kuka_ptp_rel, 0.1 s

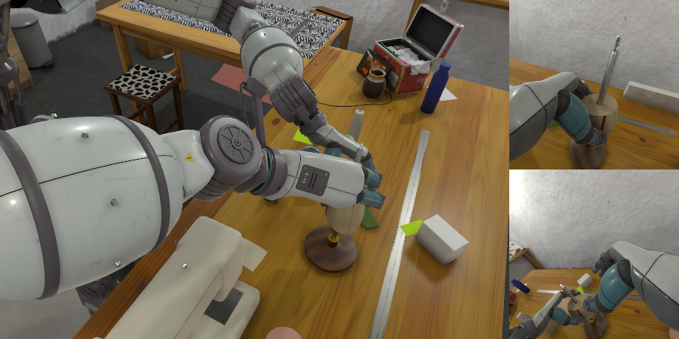R joints 122 59 -122 119 35 -28 131, 707 -127 1167, 20 73 -65, 97 -26 1, 64, tips 21 16 153, 30 100 154, 6 100 154. L joints 69 40 -75 105 26 -50 105, 750 5 974, 18 -61 -77, -96 -27 -1, 73, tips 22 -9 154, 30 -101 155, 6 -104 155. Torso joints 545. Base. Camera 657 -584 1602, -14 70 -70, 97 23 3

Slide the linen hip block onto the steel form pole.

R: PTP_REL {A1 0.03, A2 0.03, A3 0.01, A4 0.06, A5 -0.02, A6 -0.04, A7 0.01}
R: GRIP(64.2)
L: PTP_REL {A1 -0.64, A2 -0.21, A3 -0.19, A4 -0.71, A5 -0.85, A6 0.77, A7 0.27}
L: GRIP(57.8)
